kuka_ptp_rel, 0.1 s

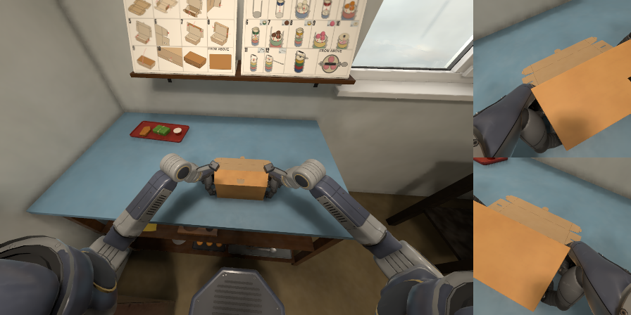R joints 53 45 -84 106 43 -75 50, 449 -88 3, -23 33 -91, 97 7 -22, 15, tips 18 25 108, 17 68 108, 6 43 75, -10 41 66, -21 39 59. L joints 56 36 -76 107 39 -82 38, 446 113 3, -23 -33 -92, -97 7 22, 15, tips 17 -26 106, 17 -68 107, 6 -44 74, -10 -40 66, -21 -39 60. Torso joints 514. Base. Head 4 48. Camera 111 6 574, 67 5 -74, 7 -100 0

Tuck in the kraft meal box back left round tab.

R: PTP_REL {A1 0.37, A2 0.29, A3 0.24, A4 0.00, A5 0.54, A6 -0.09, A7 -0.47}
R: GRIP(22.2)
R: SET_thumb({thumb_x 0.5, thumb_y -1.1, thumb_z -0.2})
L: PTP_REL {A1 0.63, A2 0.85, A3 -0.31, A4 -0.07, A5 0.95, A6 0.23, A7 -0.09}
L: GRIP(22.9)
L: SET_thumb({thumb_x 0.5, thumb_y 0.7, thumb_z -1.1})
